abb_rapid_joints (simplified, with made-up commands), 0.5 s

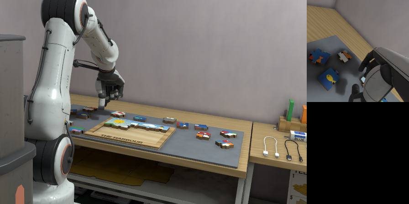R joints -9 14 99 -4 33 -17, 698 137 44, 1 -1 -100, 97 24 1, 28, tips 23 33 155, 24 101 157, 9 62 106, -14 57 94, -31 55 85. Torso joints 310. Base. Camera -592 -445 434, 93 27 -24, 29 -95 8
MoveAbsJ [-9.5,14.2,99.4,-3.5,33.5,-16.8], v10, fine, tool0;
g_MoveTo 27.6;
Set_thumb [23.0,32.8,155.0];
Set_index [23.5,101.1,157.0];
Set_middle [9.1,62.2,105.7];
Set_ring [-13.8,57.4,93.6];
Set_little [-30.6,55.1,84.7];
Set_torso [310.1];
Set_base [0.0,0.0,0.0];

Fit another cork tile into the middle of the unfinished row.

MoveAbsJ [-6.2,25.0,84.5,19.5,50.7,-69.0], v200, fine, tool0;
g_MoveTo 27.7;
Set_thumb [23.0,32.9,155.0];
Set_middle [9.1,62.2,105.8];
Set_ring [-14.6,57.5,93.1];
Set_little [-30.1,55.1,84.0];
Set_base [0.0,-0.1,0.0];
